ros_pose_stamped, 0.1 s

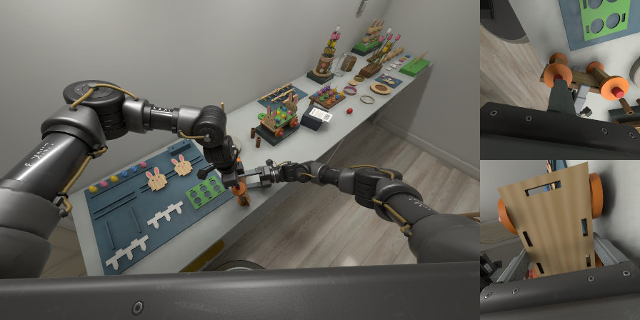R 503 -27 73, -8 98 -18, 2 -18 -98, 99. L 445 1 163, 2 -20 -98, 100 8 0, 0. Base. Camera 124 -3 749, 59 -2 -81, -3 -100 0
right_pose: {position: {x: 0.5033, y: -0.0274, z: 0.0725}, orientation: {x: -0.766, y: -0.034, z: 0.024, w: 0.641}}
right_gripper: {position: 0.0994}
left_pose: {position: {x: 0.4450, y: 0.0014, z: 0.1630}, orientation: {x: 0.674, y: 0.732, z: -0.069, w: 0.077}}
left_gripper: {position: 0.0000}
base: {forward: 0.0000, left: 0.0000, turn_left: 0.000}

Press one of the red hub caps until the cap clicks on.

right_pose: {position: {x: 0.5030, y: -0.0273, z: 0.0731}, orientation: {x: -0.766, y: -0.034, z: 0.023, w: 0.642}}
right_gripper: {position: 0.0895}
left_pose: {position: {x: 0.4749, y: 0.0066, z: 0.1749}, orientation: {x: 0.674, y: 0.732, z: -0.069, w: 0.077}}
base: {forward: -0.0001, left: 0.0000, turn_left: 0.000}
